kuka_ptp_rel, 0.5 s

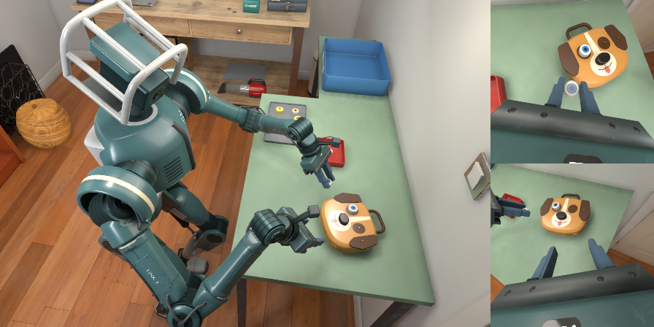R joints 43 27 -25 114 -128 90 5, 525 -114 993, 53 47 -70, 66 -75 0, 60. L joints 45 26 -36 104 -143 87 21, 571 130 925, 57 -23 -79, -37 -93 0, 28. Torso joints 351. Base. Camera 444 -597 1780, -14 65 -75, 98 21 0

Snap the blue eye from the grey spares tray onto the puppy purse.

L: PTP_REL {A1 9.60, A2 -14.26, A3 -6.23, A4 -23.87, A5 -1.89, A6 -8.92, A7 -6.39}
L: GRIP(0.4)
